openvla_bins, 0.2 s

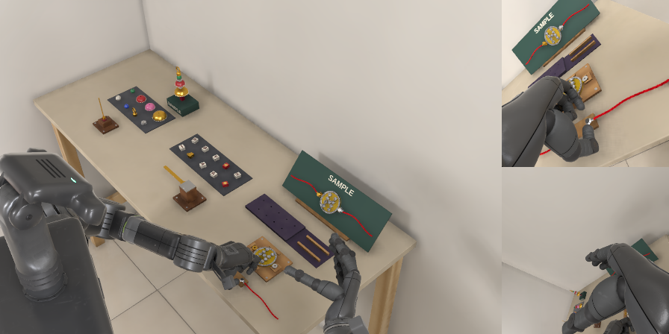R 117 165 1114, -63 -62 46, 77 -42 48, 96, tips 15 -12 123, 21 106 124, 4 106 125, -13 107 122, -28 104 102. L -20 278 1487, 10 69 71, -76 52 -39, 14, tips 17 -27 106, 17 -67 108, 6 -44 74, -10 -40 66, -22 -39 60. Camera 1228, -4 -73 -68

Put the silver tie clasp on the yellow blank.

128 128 128 128 128 128 255 128 128 128 128 128 128 128 128 128 128 128 128 128 128 128 128 131 131 128 128 128 21 128 127 128 128 130 128 128 128 128 128 128 128 128 128 128
